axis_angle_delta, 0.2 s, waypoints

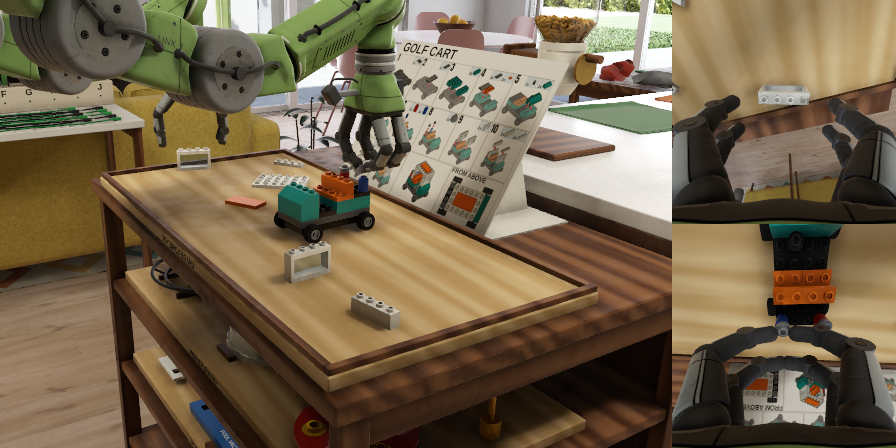R 615 -57 105, 0 0 -100, -8 100 0, 10, tips 19 -13 130, 18 13 130, -18 6 129, -18 -6 129. L 500 401 78, 0 0 -100, -96 29 0, 98, tips 18 57 146, 18 -57 147, -18 -56 147, -18 57 147. Base. Camera -14 -950 404, 50 80 -34, 85 -53 1

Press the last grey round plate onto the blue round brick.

right position: 0.2 -0.1 -0.3; rotation: -0.10 0.10 -0.99 0.5; gripper: 0.0; thumb: 0.0 0.6 -0.4; index: 0.0 -0.9 -0.5; middle: 0.0 -0.8 -0.5; ring: 0.0 0.8 -0.5
left position: 0.0 0.1 -1.0; rotation: -0.12 0.11 0.99 0.5; gripper: 8.4; thumb: 0.0 -0.9 0.0; index: 0.0 0.5 0.0; middle: 0.0 0.5 0.0; ring: 0.0 -0.5 0.0
base: 0.0 0.0 0.0
